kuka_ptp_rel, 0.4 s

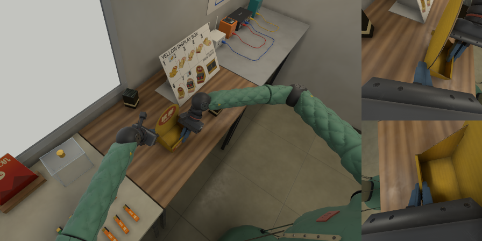R joints 73 31 -78 102 -82 68 -40, 724 77 30, -16 55 -82, 96 27 0, 6. L joints 92 57 -99 107 -71 41 -29, 804 186 90, 26 -66 -70, -93 -36 0, 0. Torso joints 566. Base. Camera 354 434 899, 43 -39 -81, -60 -80 6

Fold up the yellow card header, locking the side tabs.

R: PTP_REL {A1 -0.04, A2 0.10, A3 0.03, A4 0.20, A5 -0.20, A6 -0.14, A7 0.16}
R: GRIP(0.0)
L: PTP_REL {A1 0.14, A2 0.59, A3 -0.25, A4 1.78, A5 -1.34, A6 -0.47, A7 1.68}
